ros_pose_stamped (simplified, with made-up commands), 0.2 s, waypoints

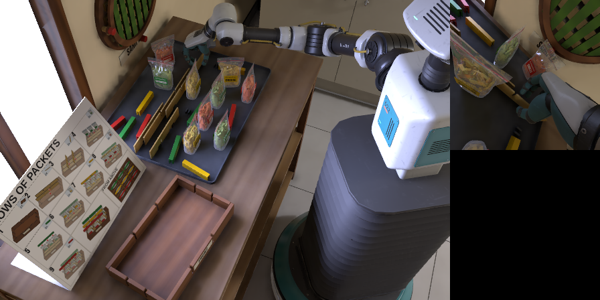R 488 -582 848, -5 3 -100, 91 -41 -5, 28, tips 15 25 124, 24 68 125, 6 68 125, -10 40 66, -22 39 60. Base. Camera 604 649 2044, -10 -57 -82, -99 17 0
pose: {position: {x: 0.4879, y: -0.5817, z: 0.8477}, orientation: {x: -0.838, y: -0.545, z: 0.013, w: 0.024}}
gripper: {position: 0.0284}
thumb: {thumb_x: 0.0150, thumb_y: 0.0248, thumb_z: 0.1240}
index: {index_x: 0.0239, index_y: 0.0683, index_z: 0.1252}
middle: {middle_x: 0.0060, middle_y: 0.0681, middle_z: 0.1249}
ring: {ring_x: -0.0097, ring_y: 0.0405, ring_z: 0.0665}
little: {little_x: -0.0216, little_y: 0.0389, little_z: 0.0599}
base: {forward: 0.0000, left: 0.0000, turn_left: 0.000}

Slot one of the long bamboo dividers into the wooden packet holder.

pose: {position: {x: 0.4882, y: -0.5812, z: 0.8372}, orientation: {x: -0.838, y: -0.545, z: 0.013, w: 0.023}}
gripper: {position: 0.0286}
thumb: {thumb_x: 0.0152, thumb_y: 0.0247, thumb_z: 0.1240}
index: {index_x: 0.0238, index_y: 0.0685, index_z: 0.1251}
middle: {middle_x: 0.0060, middle_y: 0.0675, middle_z: 0.1249}
ring: {ring_x: -0.0097, ring_y: 0.0405, ring_z: 0.0666}
little: {little_x: -0.0206, little_y: 0.0391, little_z: 0.0591}
base: {forward: 0.0001, left: 0.0000, turn_left: 0.001}
